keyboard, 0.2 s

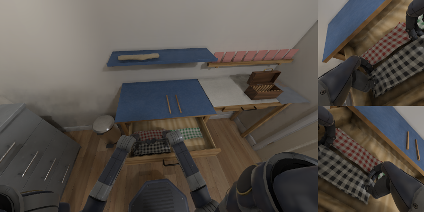R 44 716 291, -1 98 -19, -14 18 97, 17, tips 15 30 124, 24 63 126, 6 61 124, -10 41 62, -22 40 57. L -143 717 271, 2 98 -18, 6 -18 -98, 21, tips 15 -29 124, 24 -65 126, 7 -65 126, -10 -41 62, -21 -40 56. Base. Head -6 49. Camera 1442, 0 75 66, 100 0 0

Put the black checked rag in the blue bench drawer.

R> d1 f1 w6 i6 z10 index -1 -1 1 middle 0 -1 1 ring 0 0 1 L> f1 w6 i7 j1 z6 middle 0 1 0 ring 0 0 2 little -1 1 2
